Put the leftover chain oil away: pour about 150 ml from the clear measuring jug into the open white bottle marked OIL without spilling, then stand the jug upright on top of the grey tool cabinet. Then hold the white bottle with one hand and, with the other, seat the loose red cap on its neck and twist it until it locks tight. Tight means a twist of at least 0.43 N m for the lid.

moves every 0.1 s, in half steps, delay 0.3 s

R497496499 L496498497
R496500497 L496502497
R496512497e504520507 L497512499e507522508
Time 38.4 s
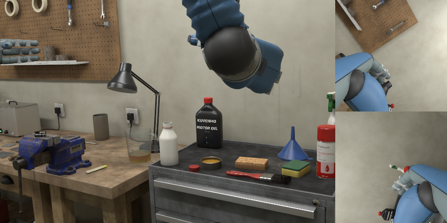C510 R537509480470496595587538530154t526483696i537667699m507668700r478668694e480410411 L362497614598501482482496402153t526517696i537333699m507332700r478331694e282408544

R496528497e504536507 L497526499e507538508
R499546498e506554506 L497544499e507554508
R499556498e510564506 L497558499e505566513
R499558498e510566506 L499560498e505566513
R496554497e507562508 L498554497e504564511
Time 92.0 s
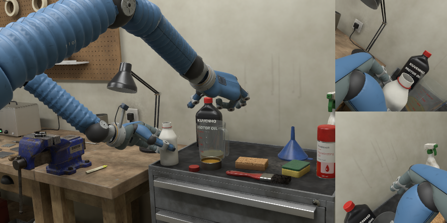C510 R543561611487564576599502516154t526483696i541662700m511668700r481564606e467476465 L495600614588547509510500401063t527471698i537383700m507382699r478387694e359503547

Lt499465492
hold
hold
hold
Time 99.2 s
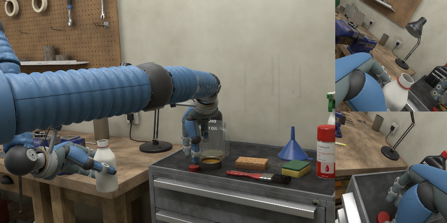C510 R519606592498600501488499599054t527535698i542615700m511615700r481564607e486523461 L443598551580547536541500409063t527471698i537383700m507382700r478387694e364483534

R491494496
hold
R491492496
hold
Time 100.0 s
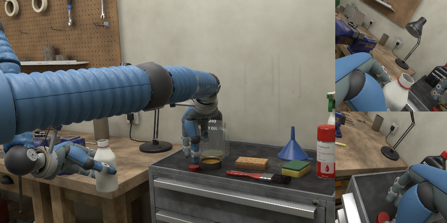C510 R519606592498600501489499599054t527535698i542615700m511615700r481564607e486523461 L443598551580547536541500409062t527471698i537383700m507382699r478387693e364483534

R492504486500502496500t500499500i500501500r500500501
R493504488i500502500
R492506491i500501500e488530516
R494508494e480534518
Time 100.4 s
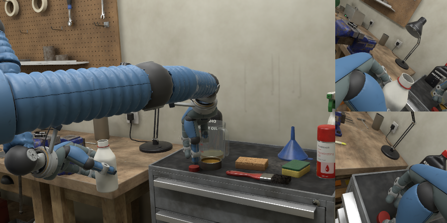C510 R519607591500600499489501599047t527539698i541611700m511612699r481564605e487522460 L443598551581547536541500409062t527471698i537383700m507382699r478387693e364483534

R495510496
R497510495
R494508497
R493508495
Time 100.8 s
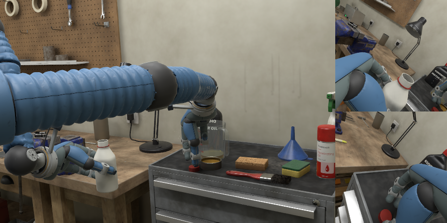C510 R519609591501600500489500599050t527537698i542613700m511612700r481564606e488524459 L443598551580547536541500409062t527471698i537383700m507382699r478387693e364483534

R493508495
R494508494
R495508496
R495508496
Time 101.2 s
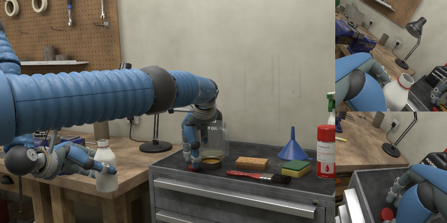C510 R519611591500600500490500599050t527537698i542613700m511612700r481564606e488525459 L443598551580547536541500409062t527471698i537383700m508382699r478387693e364483534

R494510497
R495510496
R494510494
R494510494
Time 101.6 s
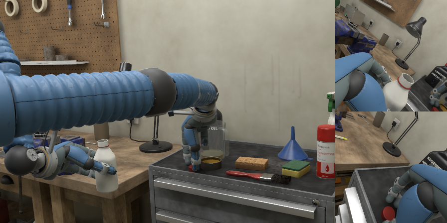C510 R519613591500600500489500599050t527537698i542613700m511612700r481564606e488526459 L443598551580547536541500409062t527471698i537383700m508382699r478387693e364483534

R494494494
hold
Rt500498501
hold
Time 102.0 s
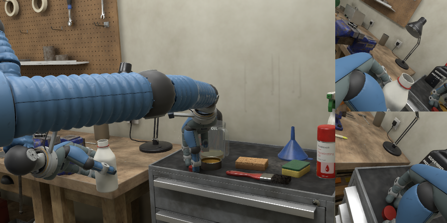C510 R519615591500600500490500599049t526538698i542613700m511612700r481564606e487527460 L443598551581547536541500409062t527471698i537383700m508382699r478387693e364483534

R493496495
hold
hold
R494496494
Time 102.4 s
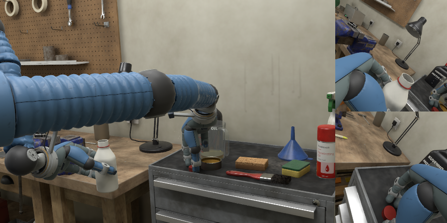C510 R519615591500600500489500599049t526538698i542613700m511612700r481564606e487527460 L443599551580547536541500409062t527471698i537383700m508382699r478387693e364483534

Rt500505500i500495500m500495500
hold
Rt500506500i500495500m500495500
Rt500506500i500495500m500495500
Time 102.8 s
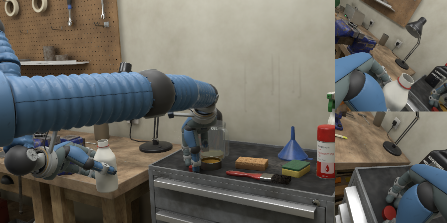C510 R519615591500600500489500599049t526538698i542613700m511612700r481564606e487527460 L443598551580547536541500409062t527471698i537383700m508382699r478387693e364483534

Rt500506500i500495500m500495500
Rt500506500i500495500m500495500
Rt500501499i500495500m500495500
Rt500506498i500498499m500498499
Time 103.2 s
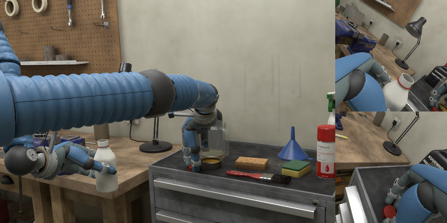C510 R519615590500600499490501599036t526544699i542605700m511605700r481564606e487527460 L443598551581547536541500409062t527471698i537383700m508382699r478387693e364483534

R494496497t502519495i499493498m500494497r500500497
Rt503532491i498488496m500489495r500500495
Rt504535489i498484495m500485494r500500495
Rr500500495
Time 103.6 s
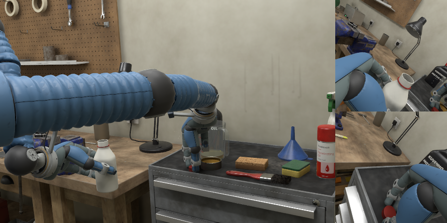C510 R519615591500600500489501599032t526544698i542602700m511601700r481564606e487527460 L443598551580547536541500409062t527471698i537383700m508382699r478387693e364483534

Ri497483495r500501495
Rr500501495
Rr500501496
Rr500501496
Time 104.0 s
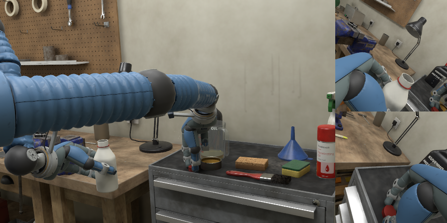C510 R519615591500600500489500599028t527548698i543602700m511602699r481565599e487527460 L443598551580547536541500409062t527471698i537383700m508382699r478387693e364483534

R494492497r500501496
R494486494
R492474493500498500500r500502498
R488462491502494499500
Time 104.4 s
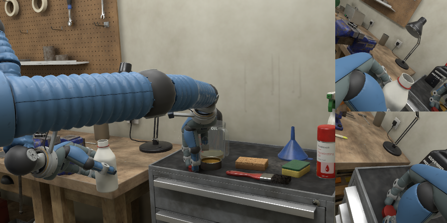C510 R519615591500600500489500599028t527548698i542602700m511602699r481566593e487527460 L443598551580547536541500409062t527471698i537383700m508382699r478387693e364483534

R481452487501488497500
R470446480501478497500
R461444476500470496500
R451448470500464496500
